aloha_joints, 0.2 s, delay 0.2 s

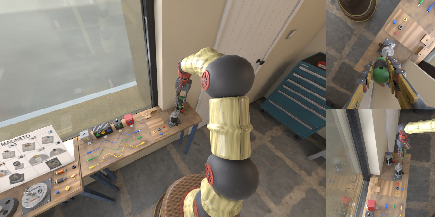R joints 10 16 21 85 0 58 28, 628 -100 299, 0 0 -100, 61 79 0, 31. Torso joints 284. Camera 54 171 952, 63 -16 -76, -24 -97 0
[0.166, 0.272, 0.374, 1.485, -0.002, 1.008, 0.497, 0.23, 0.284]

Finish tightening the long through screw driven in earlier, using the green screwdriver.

[0.111, 0.241, 0.386, 1.517, 0.004, 0.998, -0.422, 0.14, 0.284]
